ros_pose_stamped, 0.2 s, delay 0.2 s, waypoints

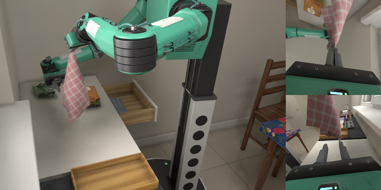R 562 -75 984, -37 92 -14, 93 37 0, 33. L 507 44 1229, 38 -66 -65, 86 52 -2, 2. Base. Camera 491 1159 1633, -23 -84 -49, -97 22 7
right_pose: {position: {x: 0.5620, y: -0.0746, z: 0.9843}, orientation: {x: -0.423, y: -0.626, z: -0.368, w: 0.542}}
right_gripper: {position: 0.0329}
left_pose: {position: {x: 0.5070, y: 0.0436, z: 1.2289}, orientation: {x: 0.444, y: 0.792, z: -0.213, w: 0.360}}
left_gripper: {position: 0.0019}
base: {forward: 0.0000, left: 0.0000, turn_left: 0.000}

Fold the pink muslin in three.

right_pose: {position: {x: 0.5612, y: -0.0750, z: 0.9841}, orientation: {x: -0.423, y: -0.627, z: -0.368, w: 0.540}}
left_pose: {position: {x: 0.5063, y: 0.0432, z: 1.2294}, orientation: {x: 0.444, y: 0.792, z: -0.214, w: 0.360}}
left_gripper: {position: 0.0000}
base: {forward: -0.0001, left: 0.0001, turn_left: 0.001}
